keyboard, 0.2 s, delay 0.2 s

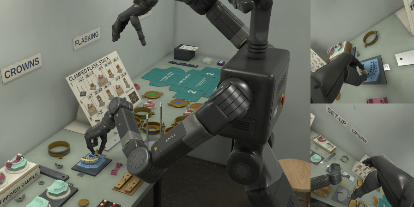R -93 434 1429, 0 100 0, -90 0 45, 96, tips 15 -12 123, 21 106 124, 4 106 125, -13 107 122, -28 104 102. L -232 878 1401, -1 100 -7, 100 0 -8, 4, tips 16 -33 124, 16 -58 125, 7 -45 63, -10 -43 56, -22 -42 51. Base. Camera 944, 0 43 90, 100 0 0

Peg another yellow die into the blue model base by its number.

L> f2 q1 x4
